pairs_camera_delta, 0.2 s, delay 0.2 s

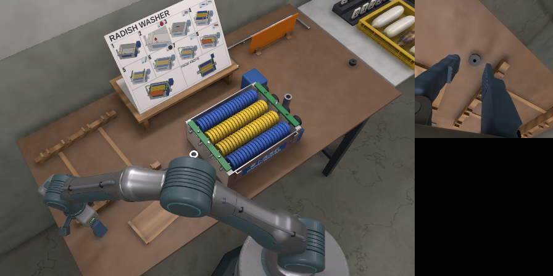R -376 268 1131, -1 52 86, -83 -48 28, 48. Base. Camera 1172, 0 -52 -86

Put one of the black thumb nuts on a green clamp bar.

position x=+4 y=+25 z=+34 rotation rx=+0.0 ry=+0.3 rz=-0.8 | base forward=+0 left=+0 turn_left=+0.0
